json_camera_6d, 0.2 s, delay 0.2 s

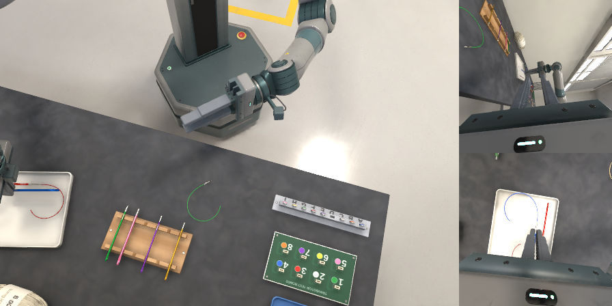R -541 88 890, -31 36 88, 0 -93 37, 5. L -96 -69 846, -88 45 -17, 0 -35 -94, 28. Camera 1775, 0 -35 -94
{"right": {"position": [-0.541, 0.088, 0.890], "rotation": [-0.952, -0.117, -0.283, 0.002, -0.927, 0.374], "gripper": 0.005}, "left": {"position": [-0.096, -0.069, 0.846], "rotation": [0.476, 0.822, -0.312, -0.002, -0.354, -0.935], "gripper": 0.028}}

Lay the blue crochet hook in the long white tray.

{"right": {"position": [-0.541, 0.092, 0.898], "rotation": [-0.952, -0.116, -0.283, 0.002, -0.927, 0.374], "gripper": 0.000}, "left": {"position": [-0.096, -0.069, 0.846], "rotation": [0.476, 0.822, -0.312, -0.002, -0.354, -0.935], "gripper": 0.028}}
